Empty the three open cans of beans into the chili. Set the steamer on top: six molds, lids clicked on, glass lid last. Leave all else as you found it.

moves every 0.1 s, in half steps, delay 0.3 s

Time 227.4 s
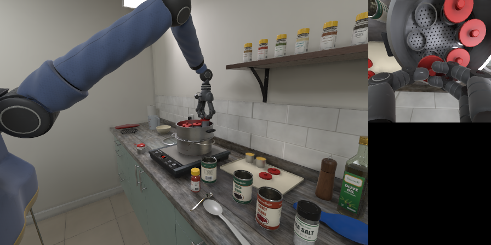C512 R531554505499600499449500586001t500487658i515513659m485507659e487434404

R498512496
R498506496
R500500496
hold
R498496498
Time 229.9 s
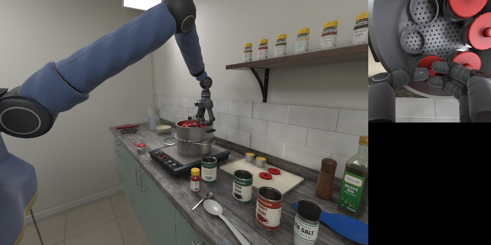C512 R531563505500600500449500586001t500487658i515513659m485507659e491440405

hold
hold
Rt500503499
Rt500502499i500498499m500499499
Rt500499500i500501500m500501500
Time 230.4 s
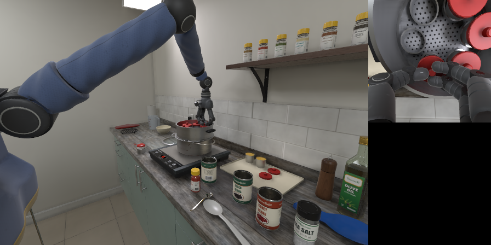C512 R531563505500600500449500586001t500487658i515513659m485507659e491440405

Rt500498500i500502500m500502500
Rt500497500i500503500m500503500
Rt500496500i500504500m500504500
Rt500493501i500507501m500511501
Rt500493501i500507501m500513501
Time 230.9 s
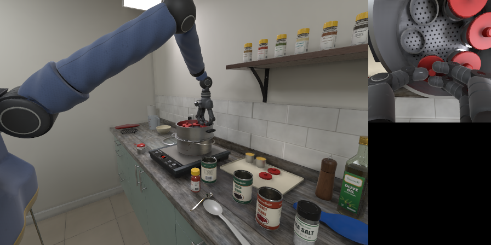C512 R531563505500600500449500586003t500486658i515514659m485508659e491440405

R498496496t500493501i500506501m500512501
Ri500504501m500506501
Ri500503501m500500501
Rm500497500
Rt500498501
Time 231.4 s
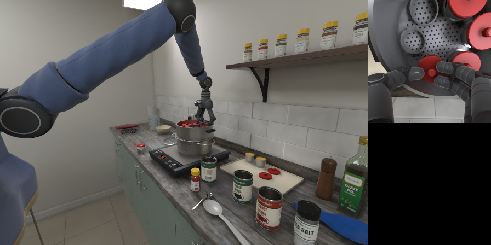C512 R531563505500600500449500586022t500478658i515522660m485522660e491440405

Rt500499501i500501500m500498500
R500496496
R500486496t500499501
R500472494t500500501i500498500
R501458482i500496500
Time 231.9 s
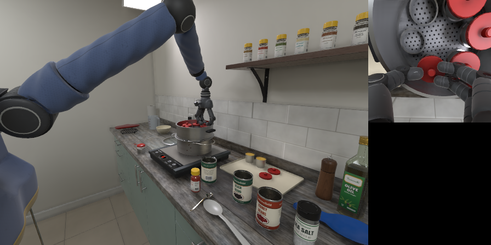C512 R531563506500600500449500586022t500477658i515524660m485520660e491440405

R501448462t500502500i500496500
R505456433i500497500
R509470407e493474436
R512486385500498500500
R513496375
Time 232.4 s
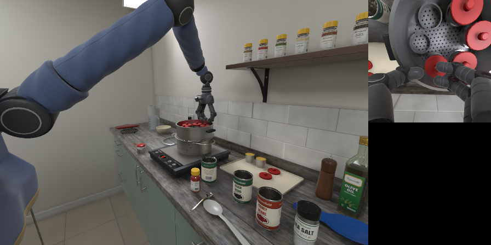C512 R531555500500600500449500586020t500477659i515521660m485519660e489436401

R517508372
R521516376
R530526384
R539538393
R547552400
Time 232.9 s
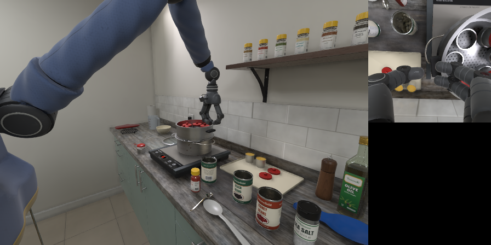C512 R535554470500600501448499586019t500478659i515520660m485519660e487429376

R554562406
R556566408
R556564408498498498500
R556562408
R556562408
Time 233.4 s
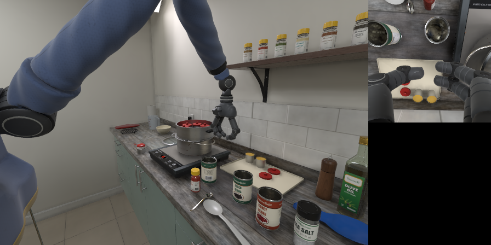C512 R548567442499600500448499586019t500478659i515520660m485519660e488433358

R559562422
R562558445
R571550481
R580540520
R588534552500498498500
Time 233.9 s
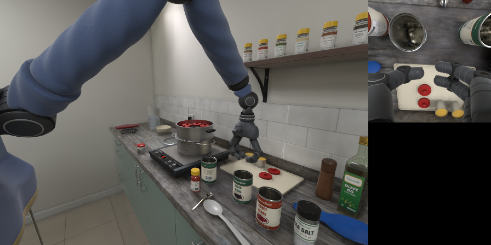C512 R564584419499600500447500585019t500478659i515520660m485519660e492441350

R591530572
R588524578
R579522575
R562516558
R543508539
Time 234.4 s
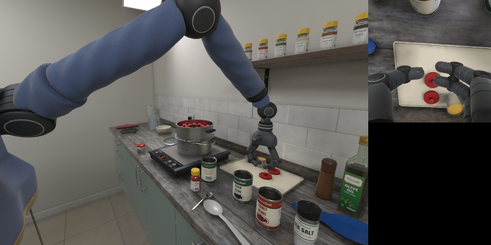C512 R587595428499600500447499585019t500478659i515520660m485519660e502455366

R522500523
hold
R498496502
hold
hold
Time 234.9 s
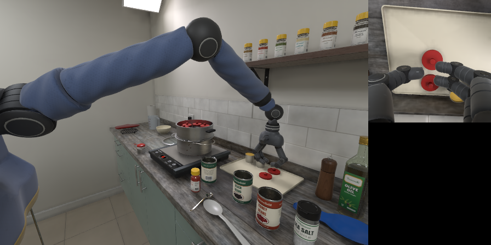C512 R600599439499600500447500585019t500478659i515520660m485519660e507466384

hold
hold
hold
hold
hold
